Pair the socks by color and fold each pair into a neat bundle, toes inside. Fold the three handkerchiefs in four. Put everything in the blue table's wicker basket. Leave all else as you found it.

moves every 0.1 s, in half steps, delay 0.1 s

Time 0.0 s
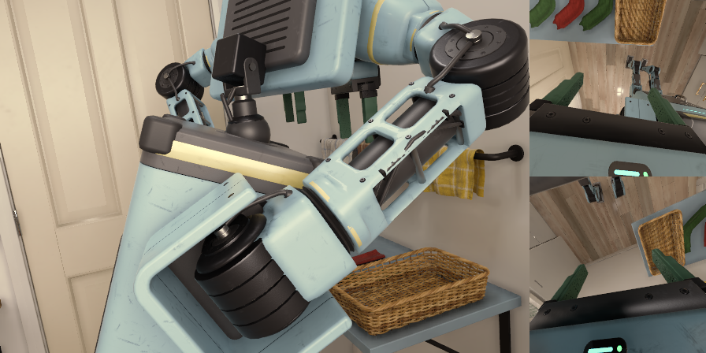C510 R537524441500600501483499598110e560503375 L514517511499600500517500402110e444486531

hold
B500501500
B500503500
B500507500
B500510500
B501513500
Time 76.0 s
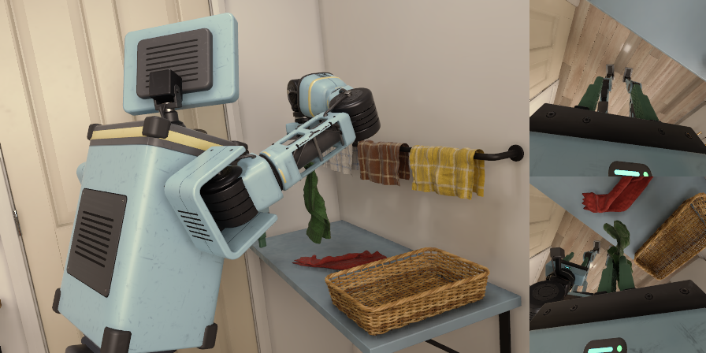C510 R525552560500600500595500468007e546516488 L477608559500600500559500419049e432531617

hold
hold
hold
hold
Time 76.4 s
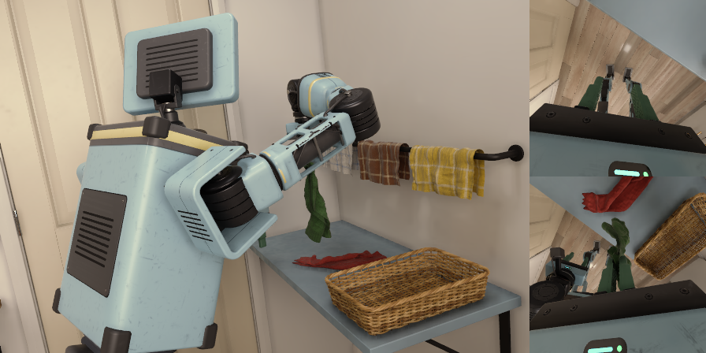C510 R525552560500600500595500468007e546516488 L477608559500600500559500419049e432531617

hold
hold
hold
hold
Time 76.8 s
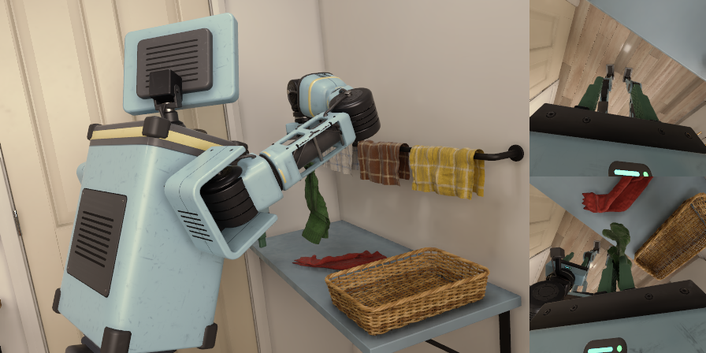C510 R525552560500600500595500468007e546516488 L477608559500600500559500419049e432531617

hold
hold
hold
hold
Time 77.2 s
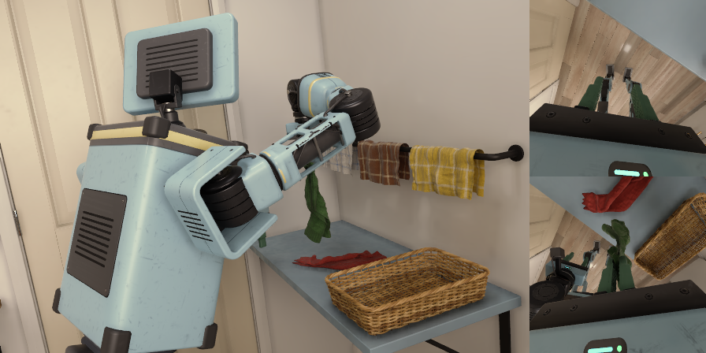C510 R525552560500600500595500468007e546516488 L477608559500600500559500419049e432531617

hold
hold
hold
hold
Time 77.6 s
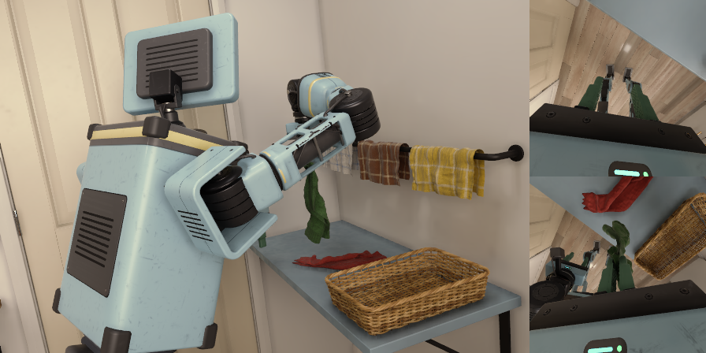C510 R525552560500600500595500468007e546516488 L477608559500600500559500419049e432531617

hold
hold
hold
hold
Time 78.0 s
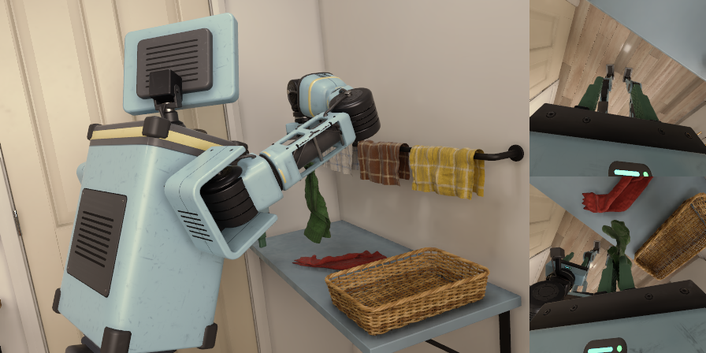C510 R525552560500600500595500468007e546516488 L477608559500600500559500419049e432531617

hold
hold
hold
hold
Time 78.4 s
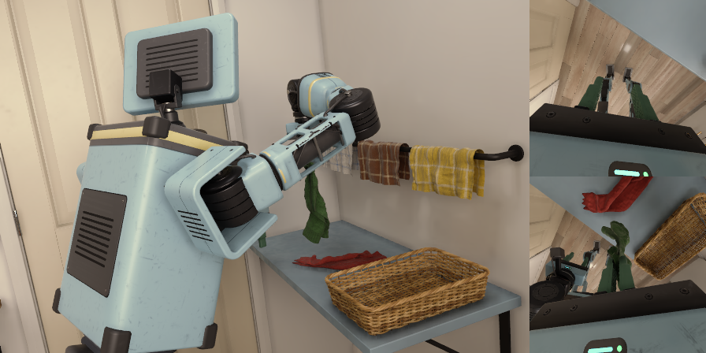C510 R525552560500600500595500468007e546516488 L477608559500600500559500419049e432531617

hold
hold
hold
hold
